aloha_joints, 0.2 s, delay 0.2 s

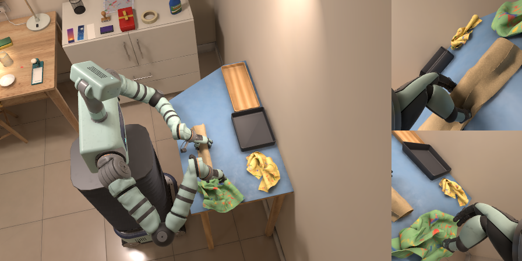R joints 34 61 -20 125 92 -115 88, 435 -269 151, -17 1 -99, 99 -1 -17, 40, tips 13 13 105, 18 66 105, 3 66 106. L joints 42 15 -57 104 41 -113 104, 431 -20 13, 2 0 -100, -100 4 -2, 41, tips 13 -11 104, 17 -63 105, 4 -65 105. Torso joints 283. Base. Camera 356 -901 1616, 3 53 -85, 98 -20 -9
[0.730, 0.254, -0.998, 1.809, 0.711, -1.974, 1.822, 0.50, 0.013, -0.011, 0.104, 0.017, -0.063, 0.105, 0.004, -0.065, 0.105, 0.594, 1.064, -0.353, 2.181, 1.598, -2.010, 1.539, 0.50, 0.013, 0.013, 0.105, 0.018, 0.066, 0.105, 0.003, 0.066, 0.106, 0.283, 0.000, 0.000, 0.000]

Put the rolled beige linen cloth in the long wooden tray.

[0.730, 0.255, -0.998, 1.809, 0.709, -1.974, 1.822, 0.12, 0.014, -0.024, 0.103, 0.017, -0.054, 0.104, 0.004, -0.057, 0.104, 0.594, 1.064, -0.353, 2.181, 1.598, -2.010, 1.539, 0.50, 0.013, 0.013, 0.104, 0.018, 0.066, 0.105, 0.003, 0.065, 0.106, 0.283, 0.000, 0.000, 0.000]
